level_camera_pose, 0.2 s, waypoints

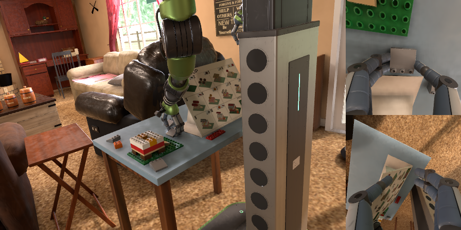R 357 121 1366, 0 100 0, 94 0 -33, 42, tips 0 -30 145, 12 30 146, -12 29 147. L -55 442 1057, 1 100 10, -66 -7 75, 41, tips 0 28 144, 12 -31 147, -12 -30 146. Base. Camera 462, -4 33 94, 99 13 0
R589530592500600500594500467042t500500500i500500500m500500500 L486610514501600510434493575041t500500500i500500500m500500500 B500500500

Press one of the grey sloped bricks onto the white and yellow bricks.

R589530591500600499595499468042t500501499i500499501 L486607514501599510433493574026t500469487i500528491m500529490
